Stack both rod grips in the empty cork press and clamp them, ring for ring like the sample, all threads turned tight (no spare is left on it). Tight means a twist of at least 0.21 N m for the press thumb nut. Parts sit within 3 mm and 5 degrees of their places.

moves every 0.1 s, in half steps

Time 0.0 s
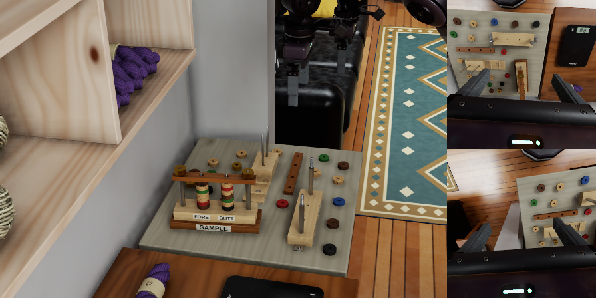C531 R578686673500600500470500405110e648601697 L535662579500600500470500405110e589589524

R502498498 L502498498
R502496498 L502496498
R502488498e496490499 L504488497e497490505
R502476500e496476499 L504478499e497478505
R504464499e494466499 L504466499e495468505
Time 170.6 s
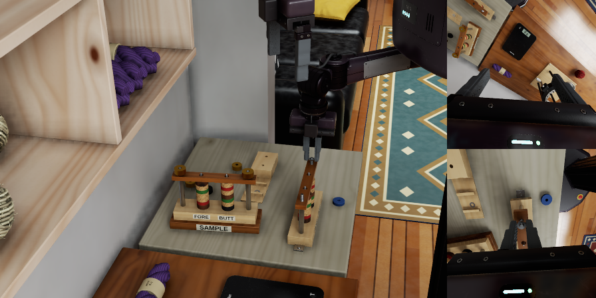C531 R548723609500600500597500474015e630664643 L522613505500600500530500405110e597541490

hold
hold
R502514501
R502526501
R502518501
hold
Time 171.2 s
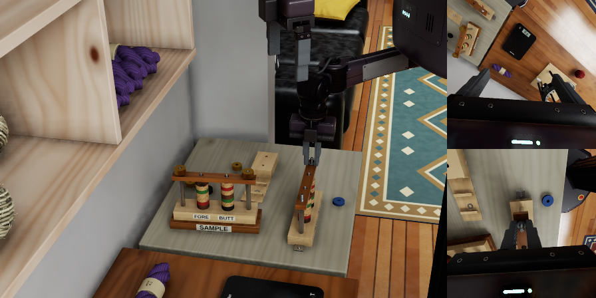C531 R548726609500600500597500474015e629665645 L522613505500600500530500405110e597541490

R502500501
hold
R502500501498500499513
hold
hold
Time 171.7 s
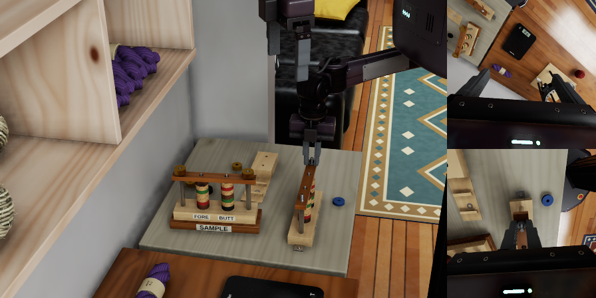C531 R548726609500600499597499475015e630665643 L522613505500600500530500405110e597541490

hold
hold
hold
R502498501
R502488501
R498476504
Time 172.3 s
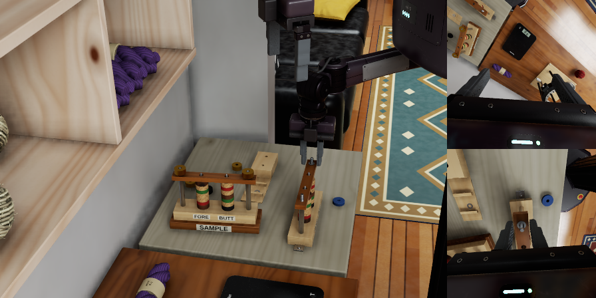C531 R548725609500600499597499475028e630665643 L522613505500600500530500405110e597541490

R476464511
R448462519
R430480527
R417502532
R419528533
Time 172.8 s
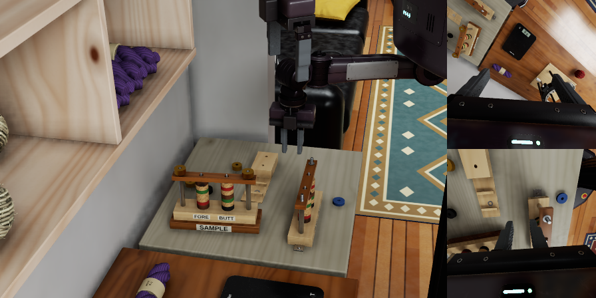C531 R533720614501600499597499475028e620669630 L522613505500600500530500405110e597541490

R428548530501500503500
R446566525
R459576519
R465578515
R468574513
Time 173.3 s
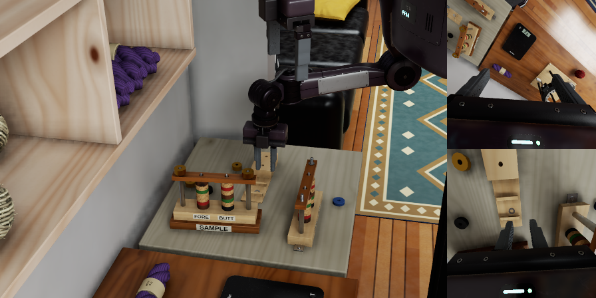C531 R518738620500600499597500475028e605673635 L522613505500600500530500405110e597541490

R476556509
R486534507
R494516504
R502504501
hold
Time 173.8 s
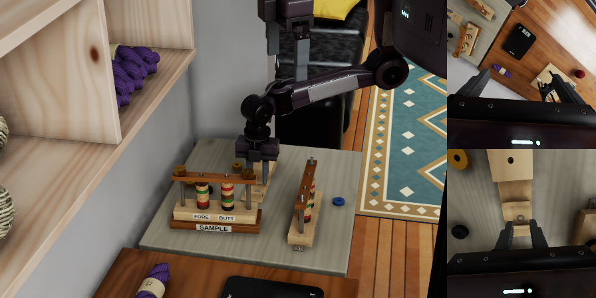C531 R514747621500600499597500475028e600674639 L522613505500600500530500405110e597541490

hold
R499520502
R499542502
R499540502
R499528502
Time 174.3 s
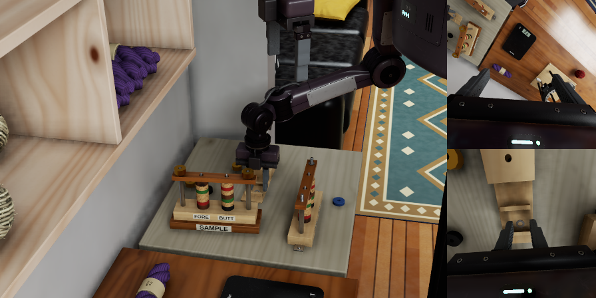C531 R514754621500600500597500475028e598673641 L522613505500600500530500405110e597541490

R500514500
hold
hold
hold
R503504499500500500497
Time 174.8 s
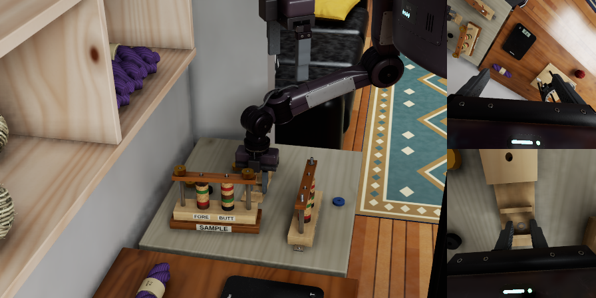C531 R513755622500600500597500475028e597673641 L522613505500600500530500405110e597541490

hold
hold
hold
R504502500500500500497
hold
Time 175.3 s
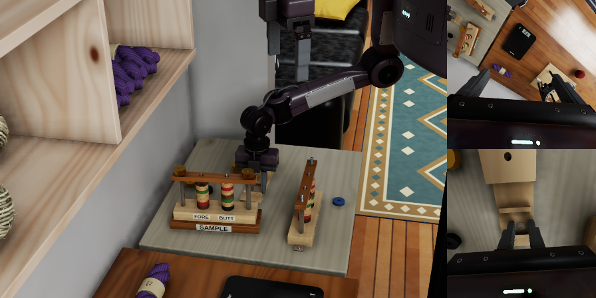C531 R513755622500600500597500475022e597673641 L522613505500600500530500405110e597541490

R502502501500500500497
hold
R504502502500500500497
hold
R502502501500500500497
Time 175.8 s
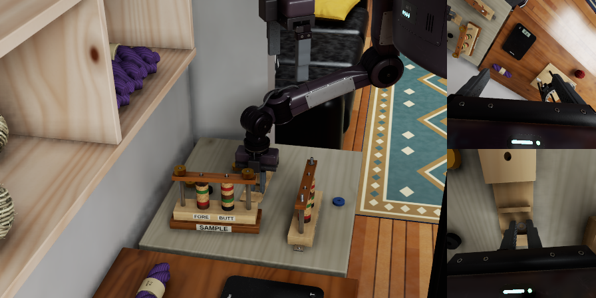C531 R513755622500600500597500475016e597673641 L522613505500600500530500405110e597541490

hold
R504502502500500500497
Re504502486
R504502500e509502473
Re508502471
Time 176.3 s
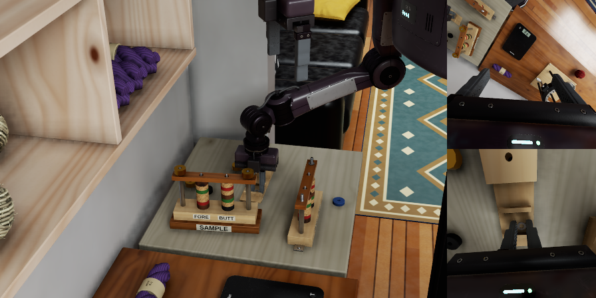C531 R513755622500600500597500475015e598674638 L522613505500600500530500405110e597541490

Re505502474
Re503500473
Re500500474
R502500501
R504494502
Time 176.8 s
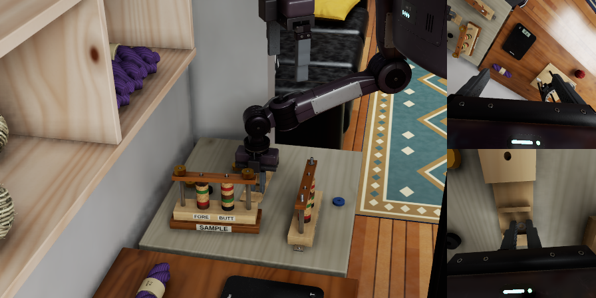C531 R513755621500600500597500475015e600674632 L522613505500600500530500405110e597541490

R508472491
R514446471
R523430451
R532428435
R537434424
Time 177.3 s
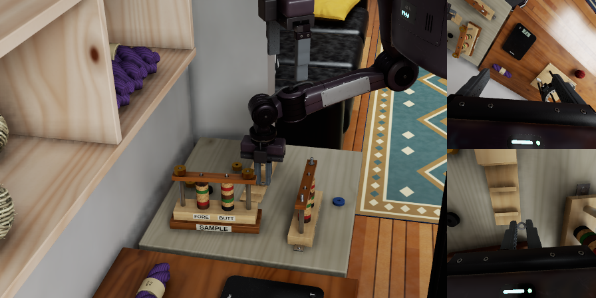C531 R518742612500600500597500475015e605673635 L522613505500600500530500405110e597541490

R537440418
R539444414498500499500
R539446414
R538446416
R539444414
